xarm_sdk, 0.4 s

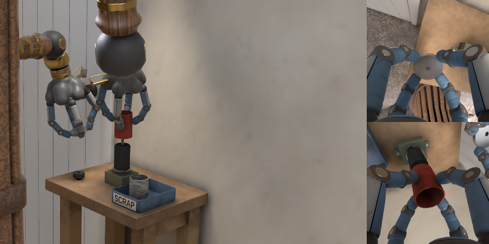R 573 139 1010, 26 20 -94, 83 45 32, 51, tips 0 -37 178, 34 0 178, 0 34 178, -34 0 178. L 541 301 949, 30 -8 -95, 80 -52 30, 49, tips 0 34 178, 34 0 178, 0 -34 178, -34 0 179. Camera -745 -1060 1450, 78 58 -24, 61 -79 5
right.set_servo_cartesian([572.5, 139.3, 1010.2, 161.1, -2.9, 119.1])
right.set_gripper_position(223)
right.move_thumb(0.0, -37.3, 178.0)
right.move_index(33.7, -0.5, 178.0)
right.move_middle(-0.2, 33.5, 177.8)
right.move_ring(-33.7, -0.2, 178.3)
left.set_servo_cartesian([540.8, 301.4, 948.7, 162.7, -5.4, 58.9])
left.set_gripper_position(211)
left.move_thumb(0.0, 34.2, 178.4)
left.move_index(34.0, 0.3, 178.1)
left.move_middle(-0.3, -34.0, 178.5)
left.move_ring(-34.1, 0.4, 178.7)

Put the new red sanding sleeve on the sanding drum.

right.set_servo_cartesian([570.9, 139.9, 998.4, 161.4, -3.2, 118.5])
right.set_gripper_position(160)
right.move_thumb(0.0, -28.7, 174.6)
right.move_index(20.0, 0.1, 172.1)
right.move_middle(-0.1, 19.8, 172.2)
right.move_ring(-20.0, 0.4, 172.3)
left.set_servo_cartesian([541.2, 301.0, 949.0, 162.7, -5.4, 58.9])
left.set_gripper_position(146)
left.move_thumb(0.0, 22.0, 172.9)
left.move_index(16.2, 1.4, 169.6)
left.move_middle(-0.1, -16.8, 170.9)
left.move_ring(-16.9, 1.1, 170.7)
